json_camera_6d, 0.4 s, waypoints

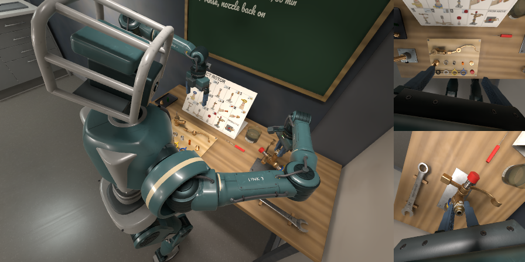R 382 97 860, -6 67 74, -11 -74 67, 23. L -4 -166 902, -7 68 73, 65 59 -48, 110. Base. Camera 850, 7 -68 -73
{"right": {"position": [0.382, 0.097, 0.860], "rotation": [-0.992, 0.039, -0.120, -0.110, -0.737, 0.667], "gripper": 0.023}, "left": {"position": [-0.004, -0.166, 0.902], "rotation": [0.756, -0.441, 0.483, 0.650, 0.589, -0.480], "gripper": 0.110}, "base": [0.000, 0.000, 0.000]}

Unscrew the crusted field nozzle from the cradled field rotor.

{"right": {"position": [0.382, 0.096, 0.859], "rotation": [-0.542, 0.593, -0.595, -0.838, -0.434, 0.331], "gripper": 0.000}, "left": {"position": [-0.004, -0.166, 0.902], "rotation": [0.756, -0.441, 0.483, 0.650, 0.589, -0.480], "gripper": 0.110}, "base": [0.000, 0.000, 0.000]}
